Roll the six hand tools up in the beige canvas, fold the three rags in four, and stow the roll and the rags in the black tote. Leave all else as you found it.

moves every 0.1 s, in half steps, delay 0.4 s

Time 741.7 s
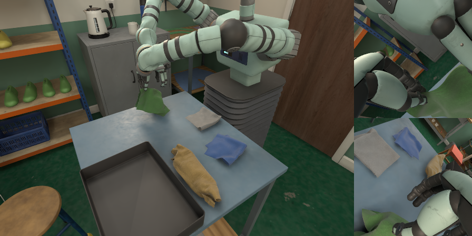C537 R477603455497600504553505415039t513514604i517565605m504565605e481514527 L459604444497600504553505415000t512469605i518459605m505459605e539539407

Le488478535
Le487484537
R504498500e487516506 L503498499e490492527
Re472532523 Le491494523
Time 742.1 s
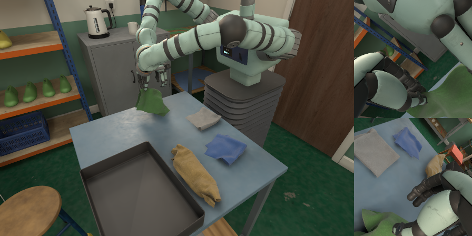C537 R477603454497600504553505415039t513514604i517565605m504565605e481514527 L459604444497600504553505415000t512469605i518459605m505459605e539536410

Re464546532
R501496503500500500500e461556532
R502496501e463560533
R502496501500500500500e466564528
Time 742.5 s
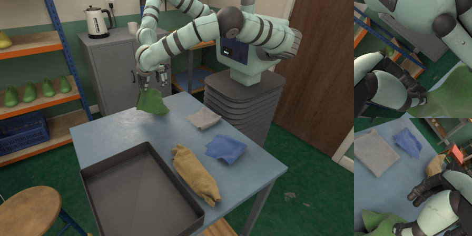C537 R477603454497600504553505415039t513514604i517565605m504565605e480515528 L459604443497600504553505415000t512469605i518459605m505459605e537532416

Re467572527
R503498499e472574523 Le497506501
Re476576516
Re479584515
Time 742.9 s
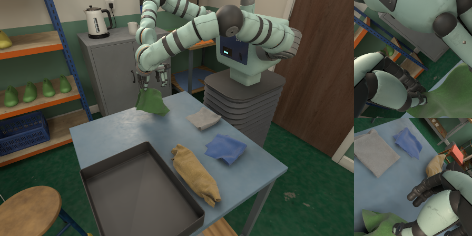C537 R477603455497600504553505415039t513514604i517565605m504565605e471529538 L459604444497600504553505415000t512469605i518459605m505459605e537531417

Re484588511
Re489592507
Re494590499
Re500592493
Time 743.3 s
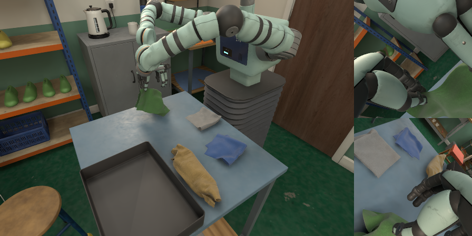C537 R477603455497600505553505415039t513514604i517565605m504565605e467540542 L459604444497600504553505415000t512469605i518459605m505459605e537531417

Re507592485
R503496499e513590480
R501492506e510562487 L504494500
R503486511498502499500e505524503 L504488498502498501500
